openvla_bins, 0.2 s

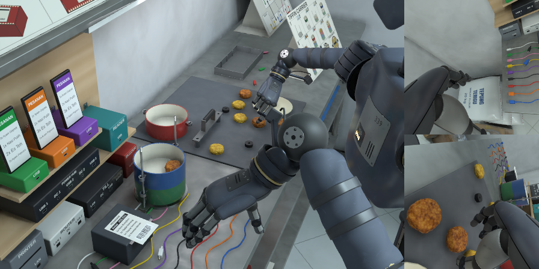R 207 -70 1752, -43 69 58, -21 54 -81, 37, tips 15 11 125, 15 82 125, 6 44 74, -10 40 66, -21 39 59. L 38 161 831, -2 83 56, 100 -3 8, 96, tips 15 12 123, 21 -106 124, 4 -106 125, -13 -107 122, -28 -104 102. Base. Camera 973, 2 -83 -56

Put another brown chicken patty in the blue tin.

128 140 136 128 128 128 91 128 129 128 128 127 128 128 128 128 128 128 128 128 128 128 128 128 128 128 128 128 255 128 128 128 128 128 128 128 128 128 128 128 128 128 128 128 128 128 128
